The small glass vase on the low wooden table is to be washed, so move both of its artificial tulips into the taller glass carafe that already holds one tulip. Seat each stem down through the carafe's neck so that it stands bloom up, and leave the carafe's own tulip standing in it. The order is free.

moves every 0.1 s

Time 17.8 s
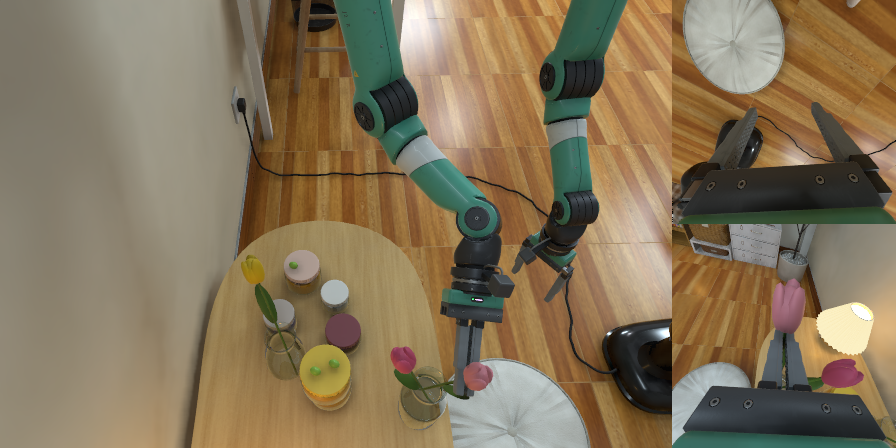C554 R543674299487550415401486507004e519625400 L606733375498600491442506581080e602630424

R498540507
R499532505
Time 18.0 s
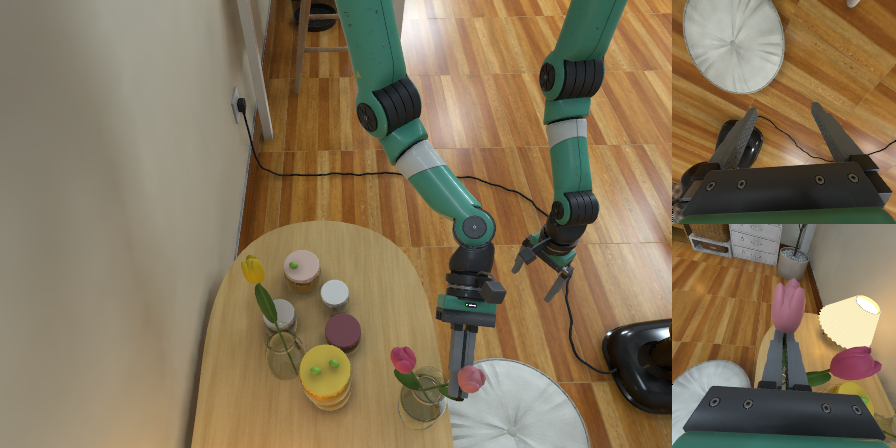C554 R543682301487550415401486507004e520624398 L606733375498600491442506581080e602630424

R499525504
R500516503
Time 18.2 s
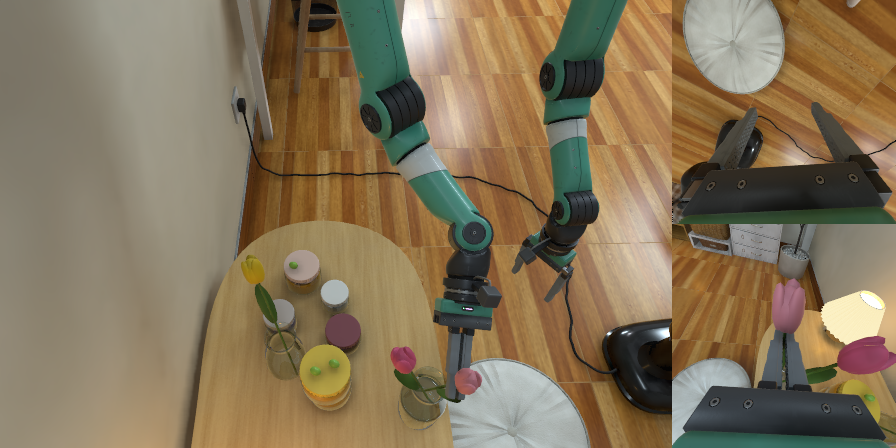C554 R543686301487550415401486507004e521623397 L606733375498600491442506581080e602630424

hold
hold
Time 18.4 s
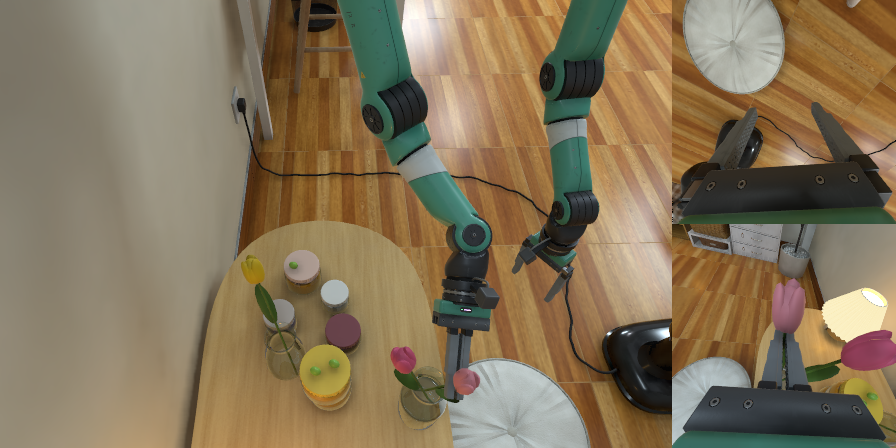C554 R543687302487551415401486507004e522623396 L606733375498600491442506581080e602630424

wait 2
R500500500500500500540
R500500500500500500540
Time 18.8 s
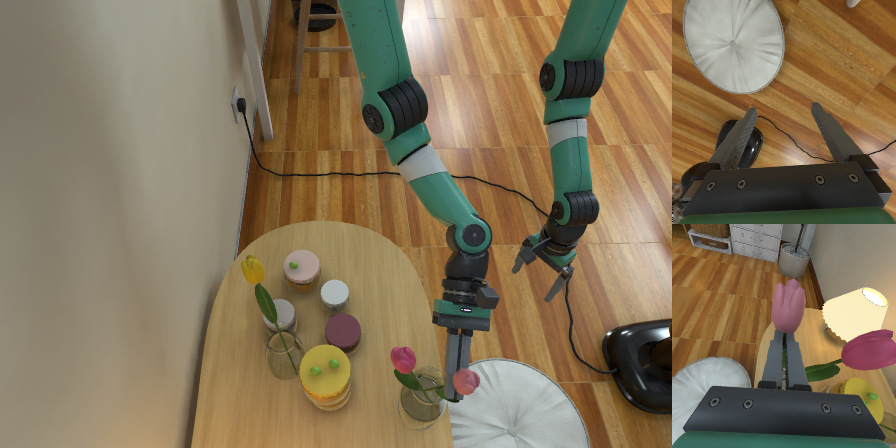C554 R543688302487551415401486507004e522622396 L606733375498600491442506581080e602630424

R500500500500500500540
R500500500500500500535
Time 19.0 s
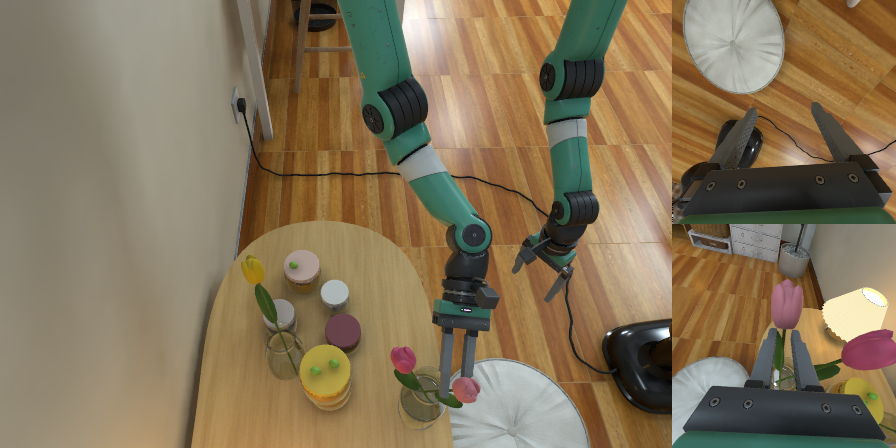C554 R543688302487551415401486507028e522622396 L606733375498600491442506581080e602630424

hold
hold
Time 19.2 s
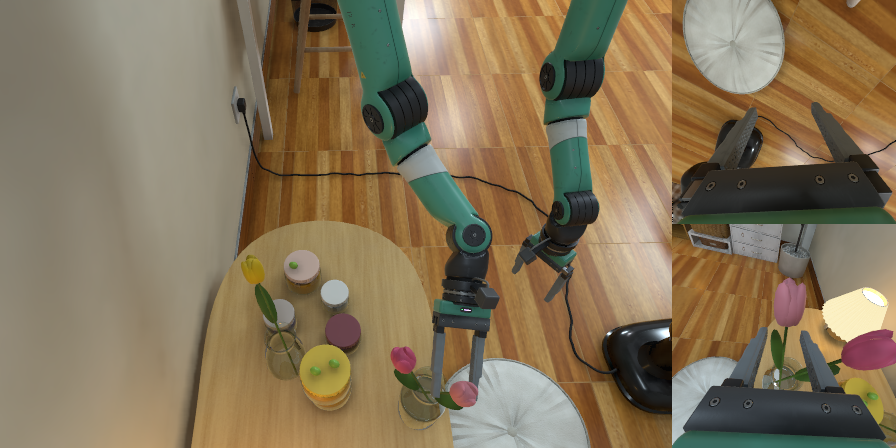C554 R543688302487551415401486507048e522622396 L606733375498600491442506581080e602630424

hold
hold
R501494512
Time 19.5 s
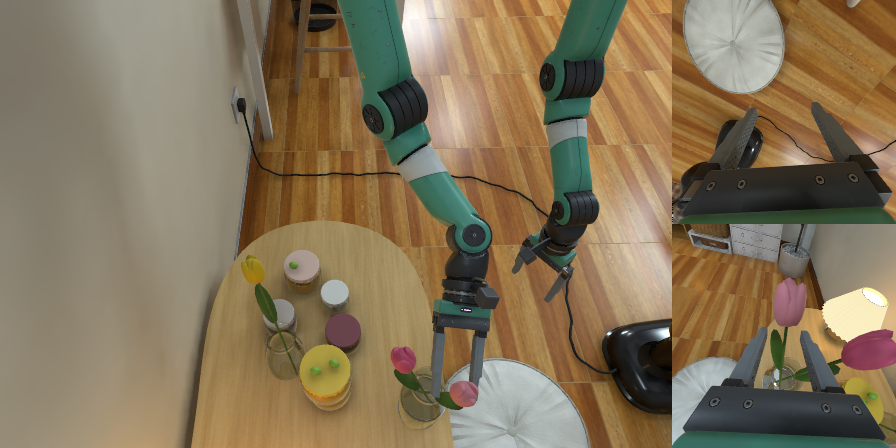C554 R543688302487551415401486507048e522622396 L606733375498600491442506581080e602630424

R502488526
R497485543499505498500
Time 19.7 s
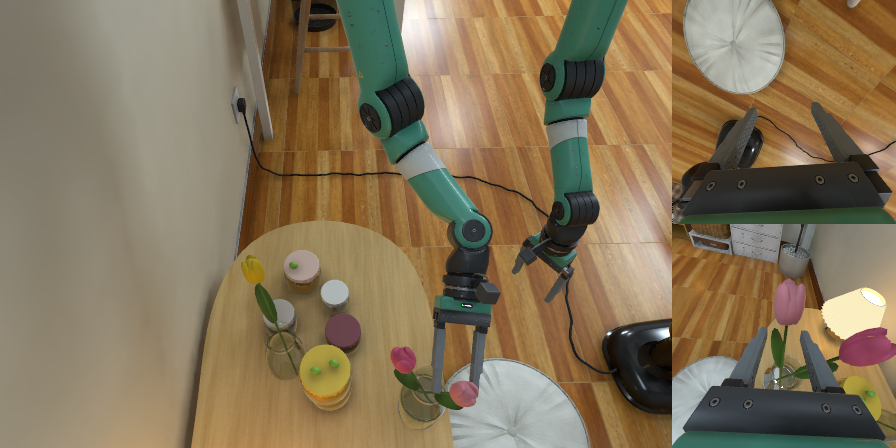C554 R543686305487551415401486507048e520624400 L606733375498600491442506581080e602630424

R489487552497510495500
R478491550496516492500
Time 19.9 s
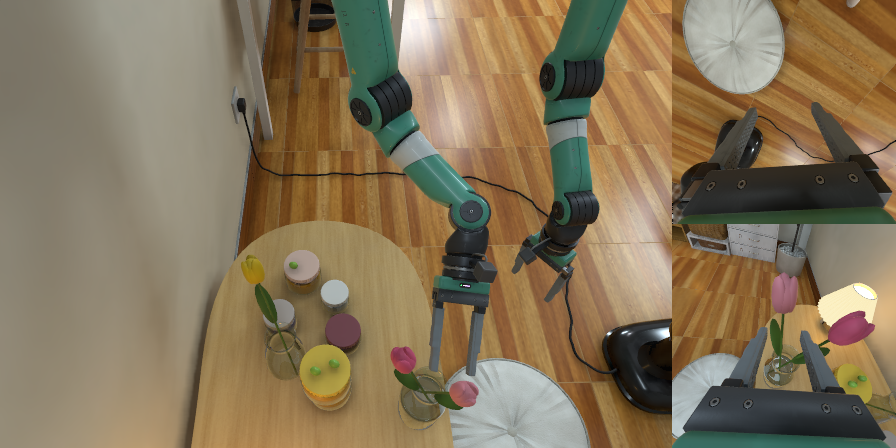C554 R542684313484550415401488511048e516627407 L606733375498600491442506581080e602630424

R470494543495520490500
R463497536494522489500
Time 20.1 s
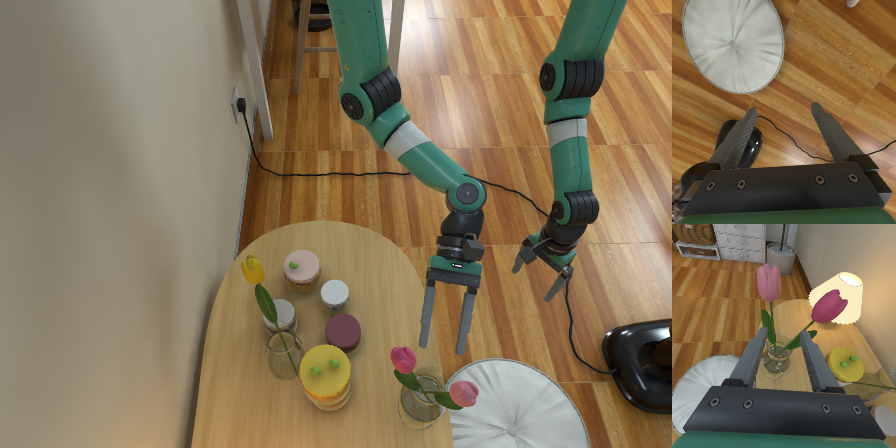C554 R538682321479549416402494521048e512629412 L606733375498600491442506581080e602630424

R458498533494523489500
R454498532493523489500
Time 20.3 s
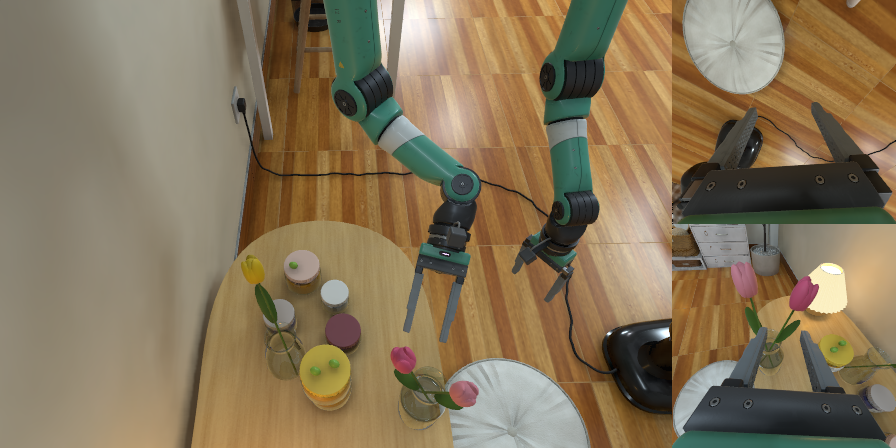C554 R532682326471548417406501533048e509629416 L606733375498600491442506581080e602630424

R451498532494523489500
R448498532494522489500
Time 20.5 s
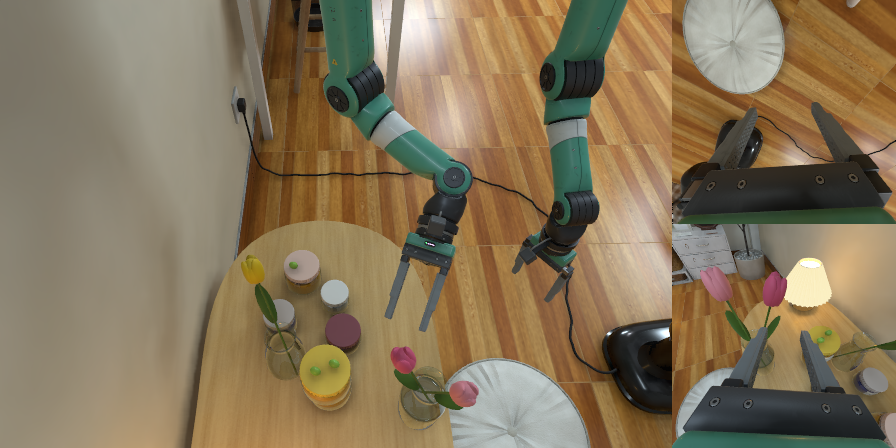C554 R524682331464547420411509545048e506630419 L606733375498600491442506581080e602630424

R445498533494522489500
R441497533494522489500
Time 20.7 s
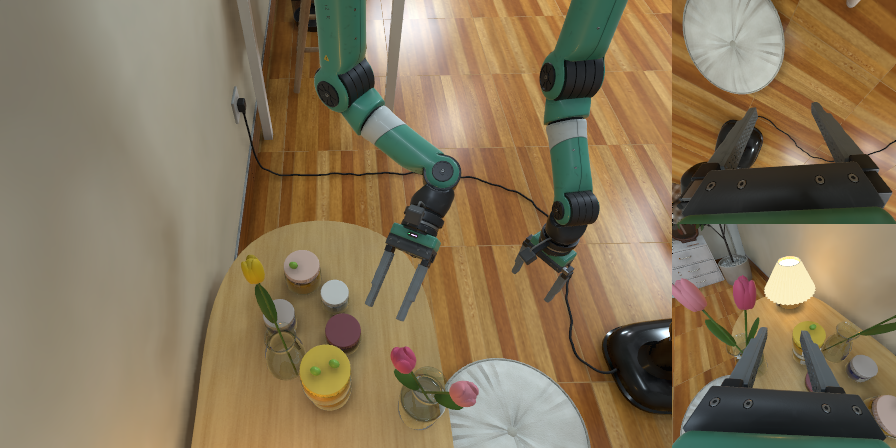C554 R515681337457547423418516555048e501630423 L606733375498600491442506581080e602630424

R437497534494523489500
R434497534494522490500
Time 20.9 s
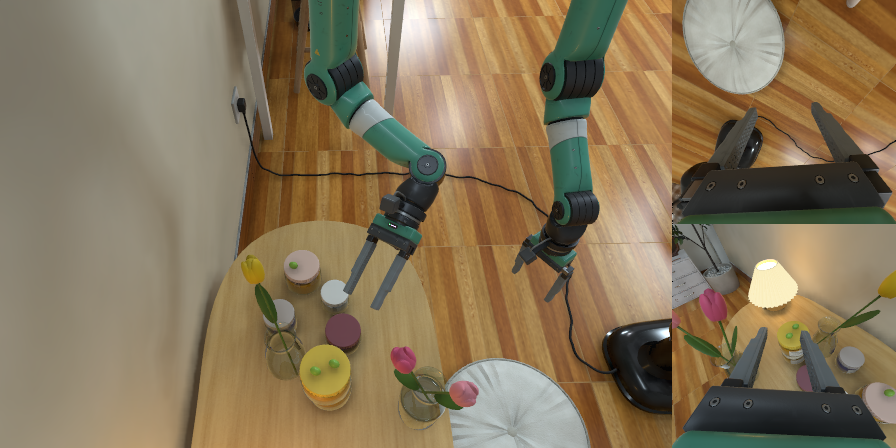C554 R505681342451548427427523564048e497630427 L606733375498600491442506581080e602630424

R432497533494521490500
R431497532495520491500
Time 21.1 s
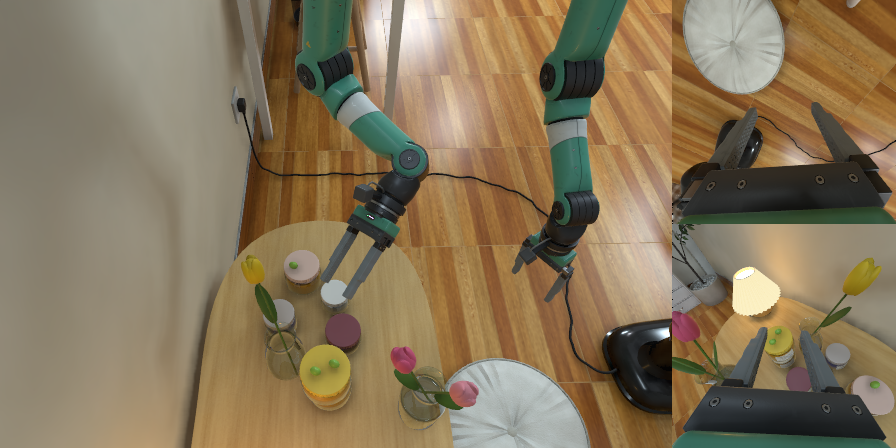C554 R494680348445549432437529572048e493629433 L606733375498600491442506581080e602630424

R432498529495518492500
R439501521496514494500
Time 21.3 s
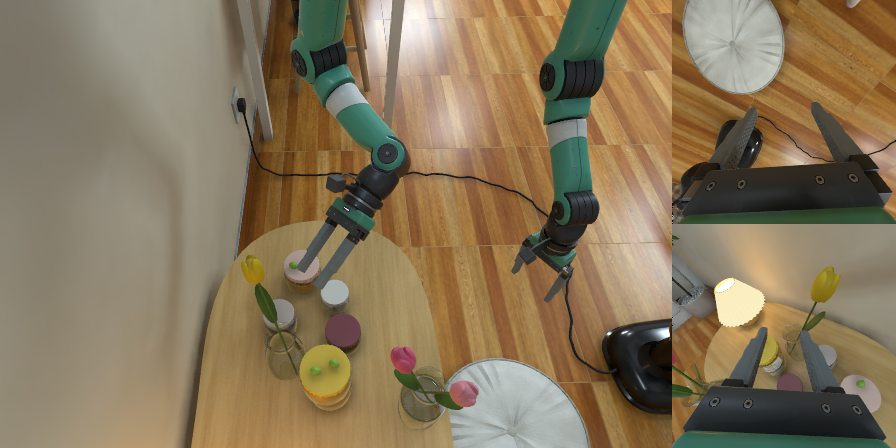C554 R482680353441550437447534577048e491627440 L606733375498600491442506581080e602630424

R449503512497509496500
R467503505
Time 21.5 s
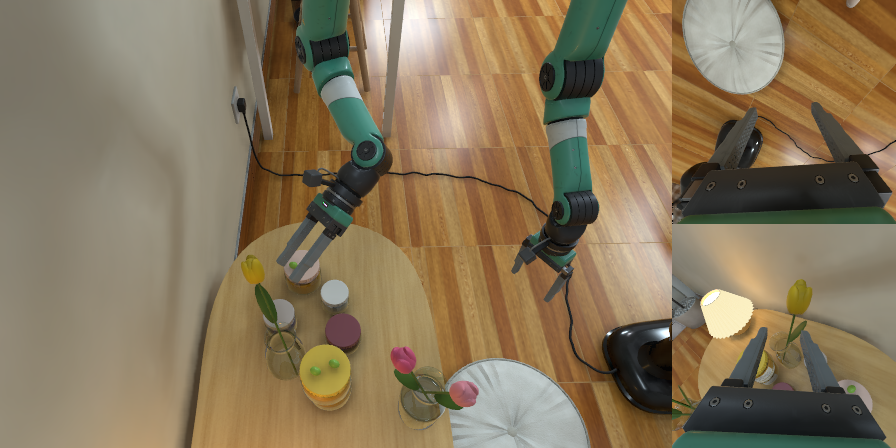C554 R473680356438551440453537580048e494626445 L606733375498600491442506581080e602630424

hold
hold
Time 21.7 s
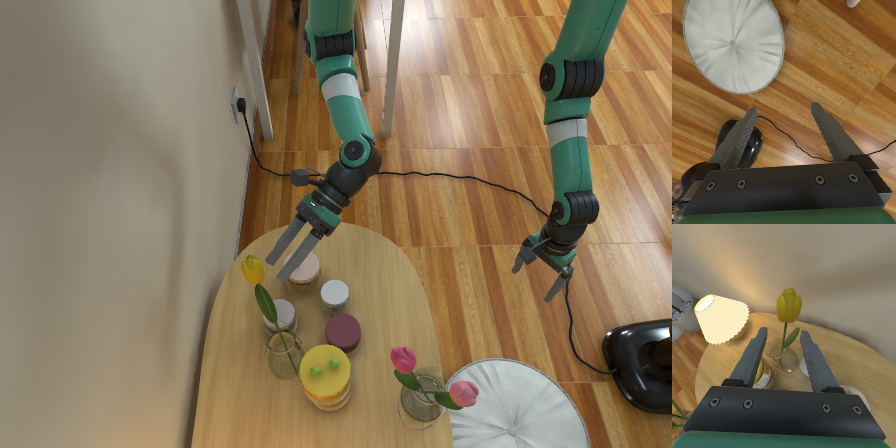C554 R469681356438551440454538580048e496625447 L606733375498600491442506581080e602630424

hold
hold
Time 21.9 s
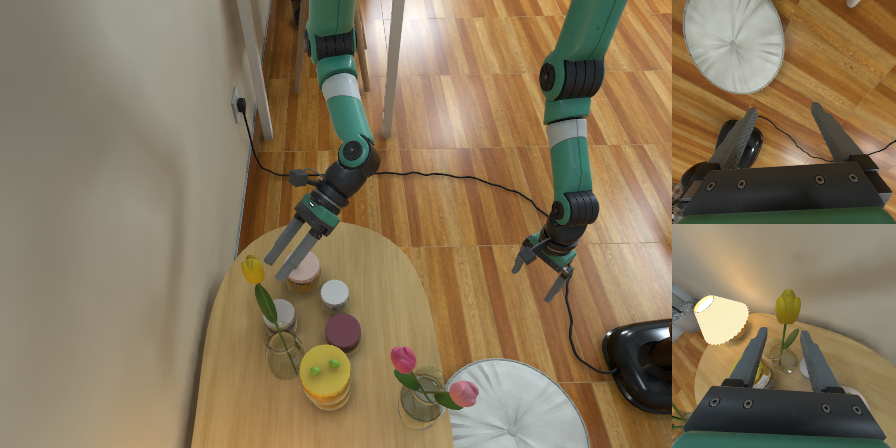C554 R469681356438551440454538580048e496625447 L606733375498600491442506581080e602630424

R493508493500501500500
R485515487
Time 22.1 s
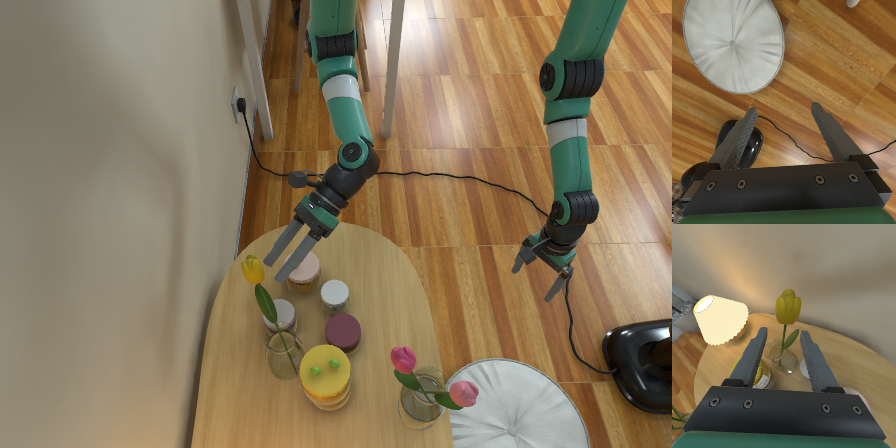C554 R469681356438551440454538580048e497626447 L606733375498600491442506581080e602630424

R479520482
R479519481500501499500
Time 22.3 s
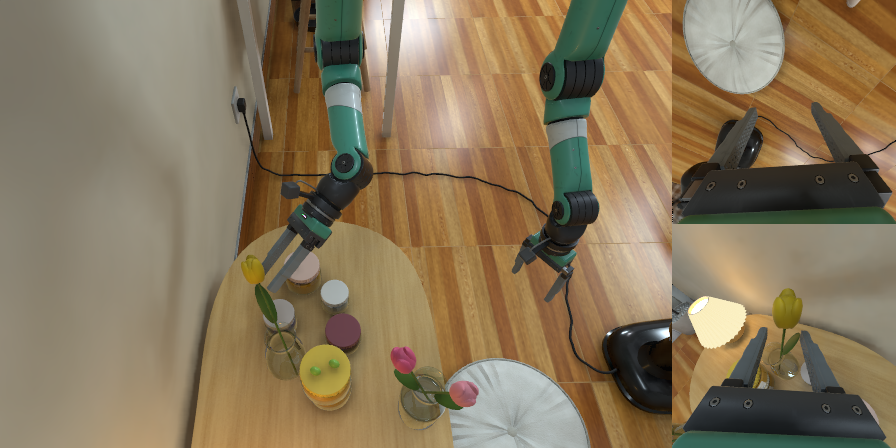C554 R464685352437551441455538581048e500627443 L606733375498600491442506581080e602630424

R482516483
R485512487
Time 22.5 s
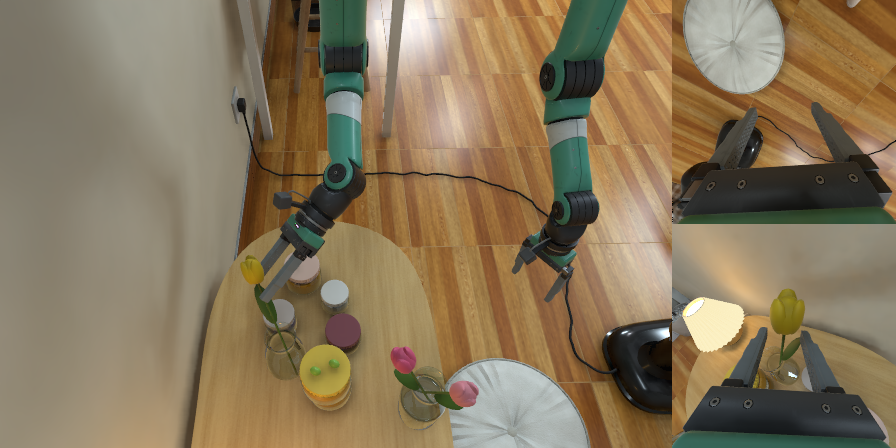C554 R461688349437551441456538581048e502628440 L606733375498600491442506581080e602630424

R491508491
R497506495500500499460
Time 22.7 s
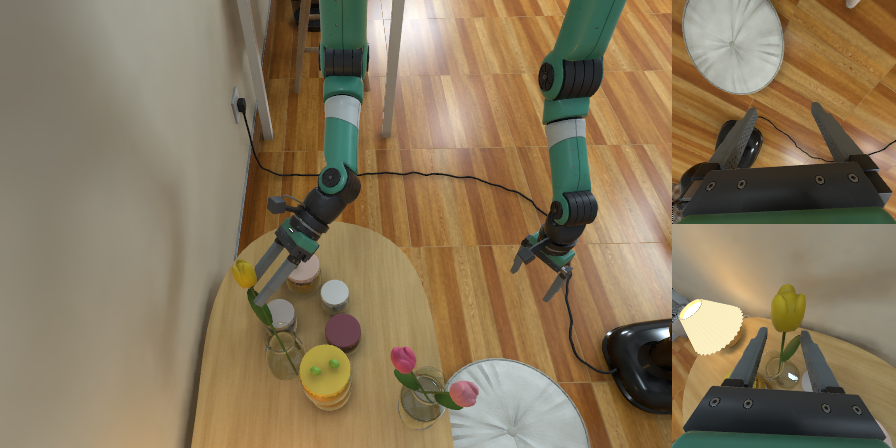C554 R459688348437551442456538581048e503628437 L606734375498600491442506581080e602630424

R501505498500500499460
R502504499500499499460
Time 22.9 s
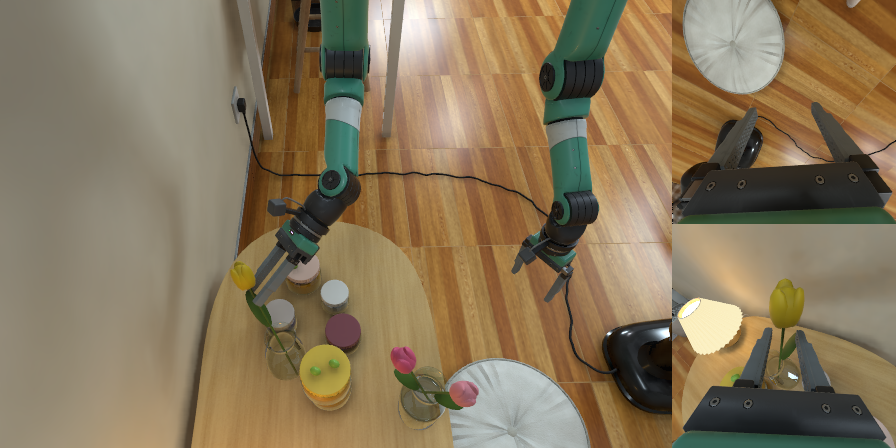C554 R460690348437551442456538581027e503629437 L606733375498600491442506581080e602630424

R501501499500499500472
R500499500500500500500
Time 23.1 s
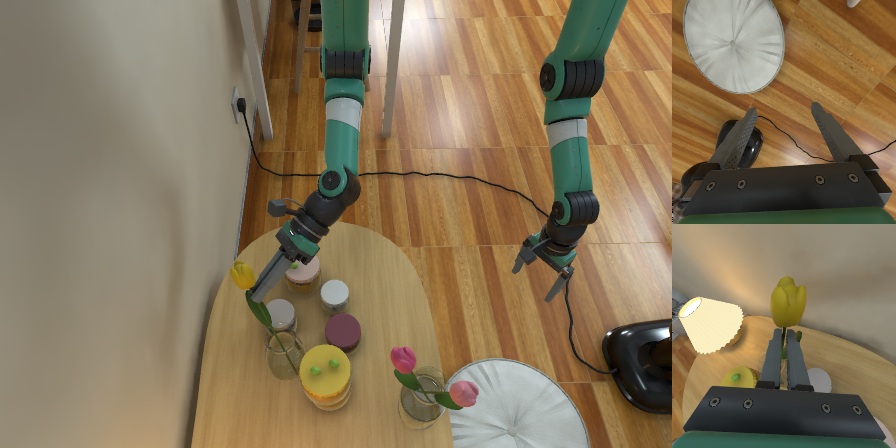C554 R460690347437551441455538581005e503629437 L606733375498600491442506581080e602630424

R500500501
hold
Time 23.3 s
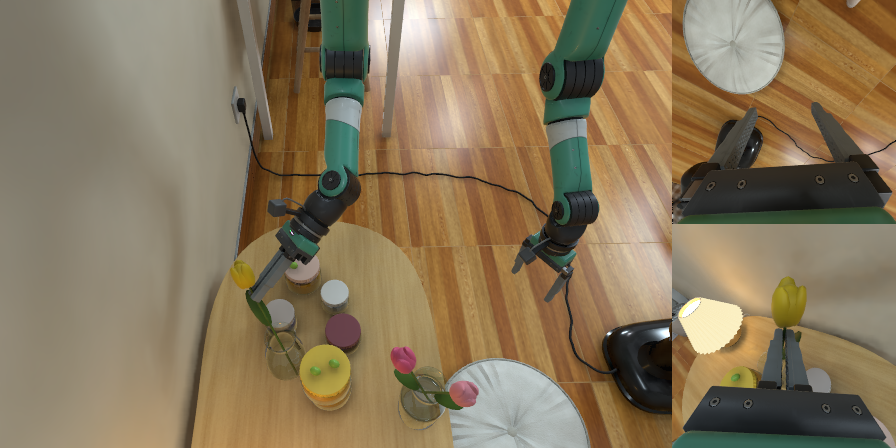C554 R460689348437551441456538581004e503629437 L606733375498600491442506581080e602630424

R500500500500500500497
hold
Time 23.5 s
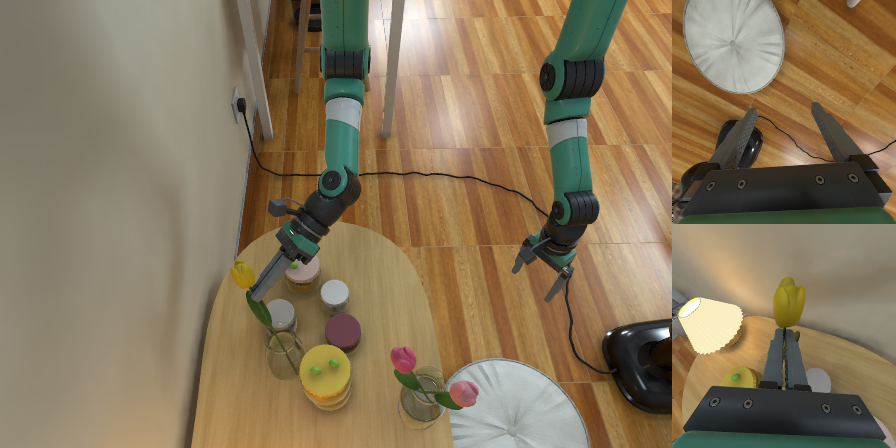C554 R460690348437551441456538581003e503629437 L606733375498600491442506581080e602630424

hold
R500500500500500500512
hold
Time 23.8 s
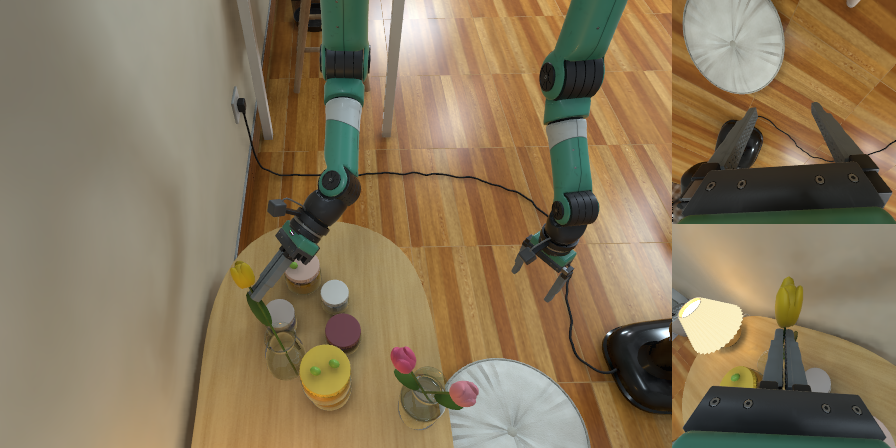C554 R460690348437551441456538581003e503629437 L606733375498600491442506581080e602630424

hold
hold
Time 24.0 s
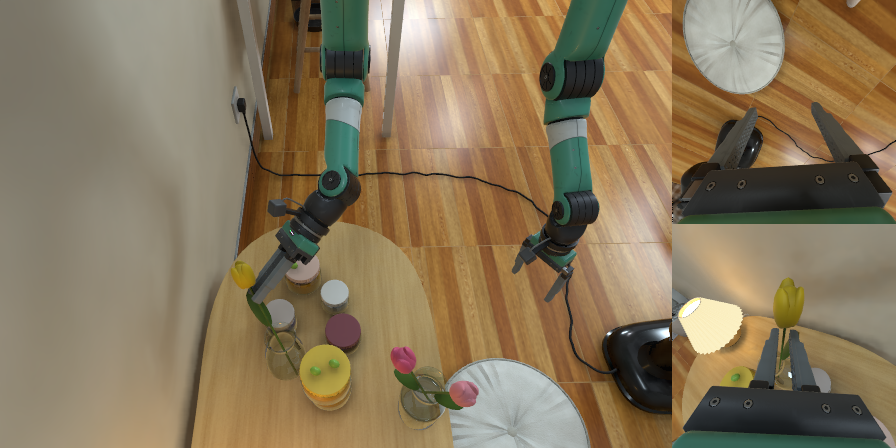C554 R460690348437551441456538581015e503629437 L606733375498600491442506581080e602630424

R499500500
R495500498
R491500495
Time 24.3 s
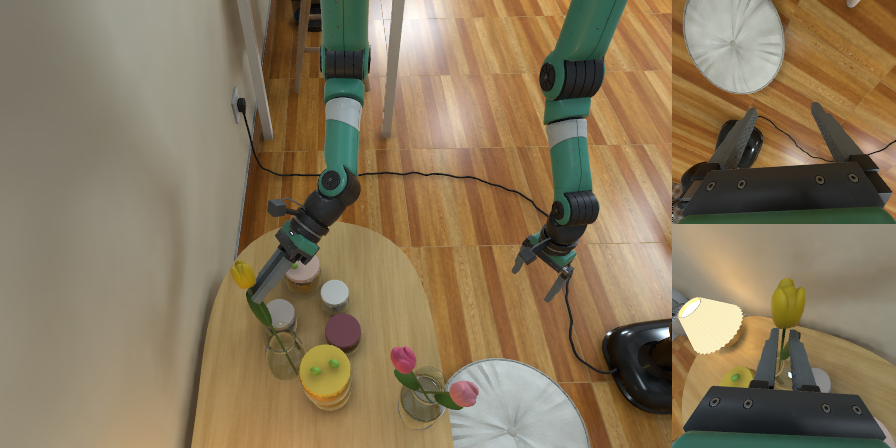C554 R459690347437551441456538581015e503629436 L606733375498600491442506581080e602630424

R490500495
R492499495
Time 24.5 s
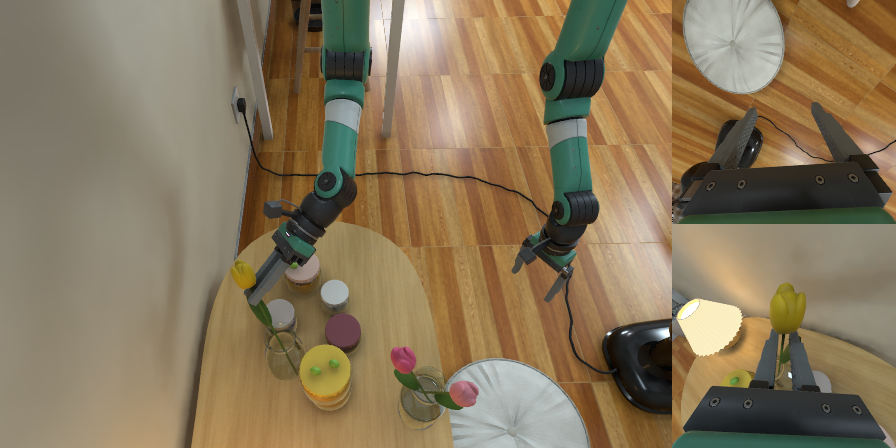C554 R458690346437551441456538581015e504629435 L606733375498600491442506581080e602630424

R495500498
hold
